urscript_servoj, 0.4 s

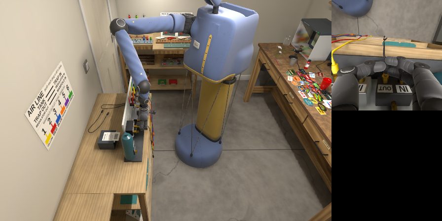R joints 101 12 -128 101 -54 0 126, 722 18 921, 7 0 -100, 62 79 4, 0, tips 0 -14 159, 15 5 162, -15 13 162. Torso joints 839. Base. Camera 1272 923 2076, -47 -56 -69, -77 64 0
servoj([1.7678, 0.2037, -2.2257, 1.7715, -0.9353, 0.0004, 2.1945])
rq_move(255)
set_thumb([0.000, -0.014, 0.159])
set_index([0.015, 0.005, 0.162])
set_middle([-0.015, 0.013, 0.162])
set_torso([0.839])
set_base([0.000, 0.000, 0.0000])

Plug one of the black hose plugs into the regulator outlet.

servoj([1.7671, 0.1657, -2.2327, 1.7048, -0.9916, 0.0898, 2.1744])
set_thumb([0.000, 0.006, 0.146])
set_index([0.015, -0.011, 0.150])
set_middle([-0.015, -0.005, 0.151])
set_base([0.000, 0.000, 0.0008])
